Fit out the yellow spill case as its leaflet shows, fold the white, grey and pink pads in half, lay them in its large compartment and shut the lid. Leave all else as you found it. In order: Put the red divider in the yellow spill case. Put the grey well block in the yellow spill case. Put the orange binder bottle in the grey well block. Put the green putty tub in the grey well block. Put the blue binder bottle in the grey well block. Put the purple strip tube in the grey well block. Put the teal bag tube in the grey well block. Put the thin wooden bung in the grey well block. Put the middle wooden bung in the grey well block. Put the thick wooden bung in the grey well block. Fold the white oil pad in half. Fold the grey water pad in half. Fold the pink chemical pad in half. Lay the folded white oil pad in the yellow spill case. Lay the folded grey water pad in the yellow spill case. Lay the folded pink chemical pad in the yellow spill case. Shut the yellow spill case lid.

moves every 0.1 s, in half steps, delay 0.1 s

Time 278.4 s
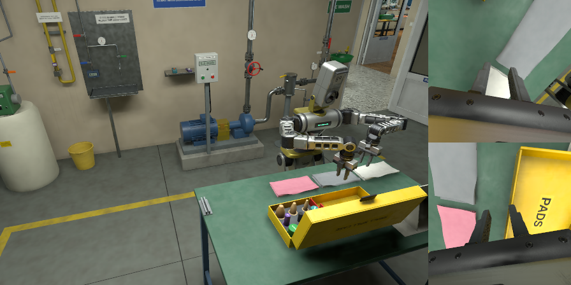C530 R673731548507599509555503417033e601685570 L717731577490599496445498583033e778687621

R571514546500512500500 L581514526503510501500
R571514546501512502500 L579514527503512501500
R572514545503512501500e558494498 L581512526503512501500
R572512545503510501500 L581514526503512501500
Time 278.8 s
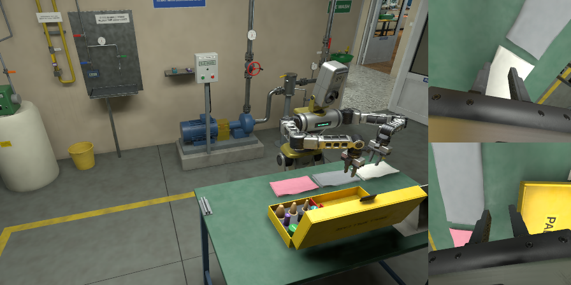C530 R688734558507599509548504412033e612685569 L734733583489599499452496588033e788691634

R571512546502510499500 L581514526503512501500
R571512546502512499500 L581512526502510499500e523502563
R571512546503512501503 L581512526502510499503
R571512546503512501500 L580512525503512501500
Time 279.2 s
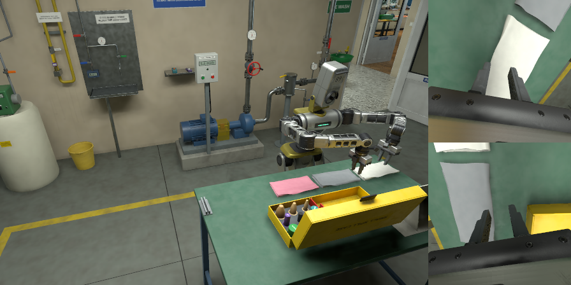C530 R703736568507599510540506409033e625685569 L751736589488599501459494591033e794693648

R571512546503510501500 L581514526503512501500
R570514544500510500500 L581514526503510501500
R570514544500512500500 L581514526502510499500
R569516542502512499500 L577516524502512499500
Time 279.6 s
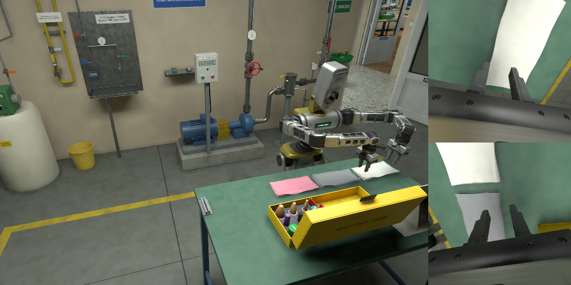C530 R718739578507599510533507406036e640686573 L769739595487599504467492594036e797695660

R562522539503510501500 L571520521503512501500
R547538524503508501500 L554536511504508503500
R531552510504504500500 L534554504505504502500
R513552499504502500500 L517552498
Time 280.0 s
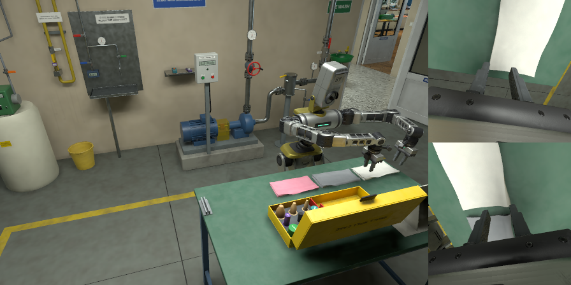C530 R730745585507599512526510404036e653689578 L782745599486599507474490596036e798697667

R505540497504500500500 L506540494503500501500
R501522497 L501522497502500499500
L499508498
hold
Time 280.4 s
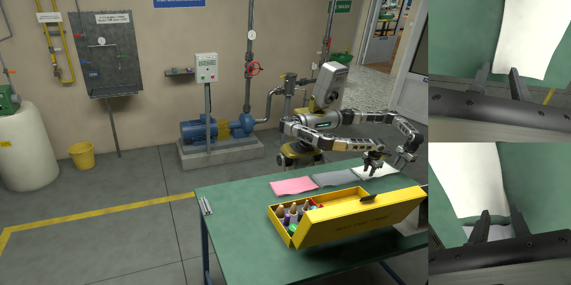C530 R731753584507599515526513404036e655694579 L783753598487599509474488596036e797698665

hold
R500504500 L500506500e500494500
R502512499 L500512500
R502520499 L499520503
